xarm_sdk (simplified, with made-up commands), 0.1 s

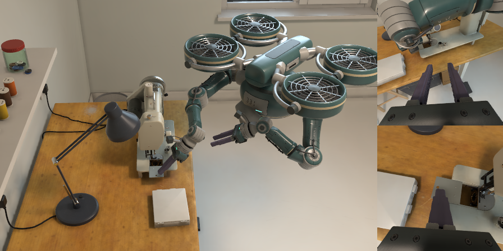R 548 -161 64, 54 -37 -76, -58 -82 0, 0. L 335 -49 163, 40 -76 -52, -89 -46 0, 34. Camera 1572 931 1396, -60 -54 -59, -68 74 0
right.set_servo_cartesian([547.6, -161.2, 64.4, -179.7, -40.9, -35.3])
right.set_gripper_position(0)
left.set_servo_cartesian([335.4, -49.0, 163.0, -179.7, -58.8, -62.7])
left.set_gripper_position(364)

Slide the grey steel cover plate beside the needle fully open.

right.set_servo_cartesian([558.3, -150.1, 53.5, -179.7, -40.0, -35.2])
left.set_servo_cartesian([334.2, -48.5, 163.0, -179.9, -58.8, -62.5])
